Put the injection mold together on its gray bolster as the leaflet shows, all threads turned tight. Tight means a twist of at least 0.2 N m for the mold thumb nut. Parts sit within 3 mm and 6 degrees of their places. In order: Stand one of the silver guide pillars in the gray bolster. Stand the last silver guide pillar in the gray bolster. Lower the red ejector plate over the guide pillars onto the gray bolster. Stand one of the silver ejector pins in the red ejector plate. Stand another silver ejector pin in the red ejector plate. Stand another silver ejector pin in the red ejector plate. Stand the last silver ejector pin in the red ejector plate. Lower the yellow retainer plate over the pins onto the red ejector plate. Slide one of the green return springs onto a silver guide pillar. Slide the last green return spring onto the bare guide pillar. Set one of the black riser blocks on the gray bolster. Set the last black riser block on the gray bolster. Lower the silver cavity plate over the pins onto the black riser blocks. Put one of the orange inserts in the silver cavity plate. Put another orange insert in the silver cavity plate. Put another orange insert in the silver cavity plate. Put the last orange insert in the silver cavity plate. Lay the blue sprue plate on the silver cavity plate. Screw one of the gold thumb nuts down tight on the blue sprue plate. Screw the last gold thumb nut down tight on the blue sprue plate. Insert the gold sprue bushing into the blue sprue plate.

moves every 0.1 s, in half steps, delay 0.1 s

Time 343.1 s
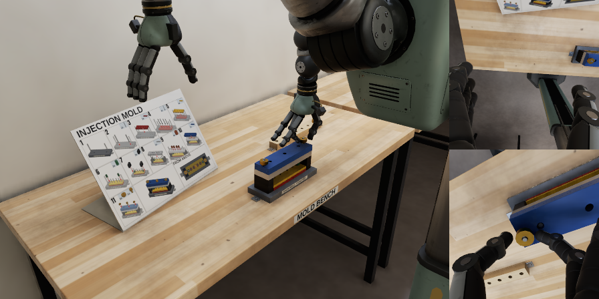C527 R563632527500600500414500450029t500476645i523598634m500523646r477600632e614528568 L470563450501600500572499569126t500576645i523426647m500426647r477426647e495469380

R504500501500392500500r500501499
R504498501500390500500e494478498
R504498501500390500500
R504498501500390500500
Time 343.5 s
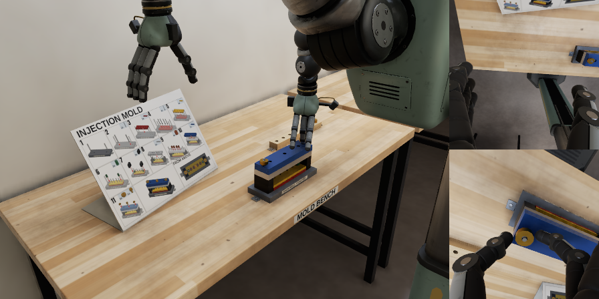C527 R563633528500600500479500402029t500476645i523603629m500523646r477603629e613524567 L470563450501600500572499569126t500576645i523426647m500426647r477426647e495469380

R502500501500390500500
R501500503500390500500e488482493
R501498503500390500500
R502498501500390500500
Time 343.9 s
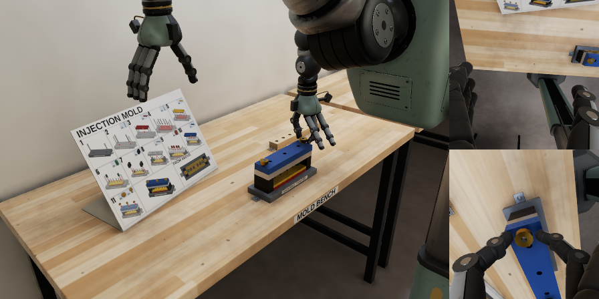C527 R563633528500600500559500419029t500476645i523603629m500523646r477603629e612521567 L470563450501600500572499569126t500576645i523426647m500426647r477426647e495469380

R501498498500392500500e486478492
R500498500500390500500e488486493
R500498500500388500500e496504499
R502500501500390500500
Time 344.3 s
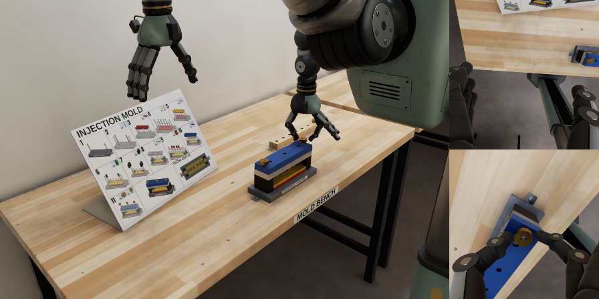C527 R563632529500600500599500489029t500476645i523603629m500523646r477603629e609516565 L470563450501600500572499569126t500576645i523426647m500426647r477426647e495469380

R500500500500392500500e494500498
R501498498500390500500e498506499
R501498496500390500500
R501498496500392500500
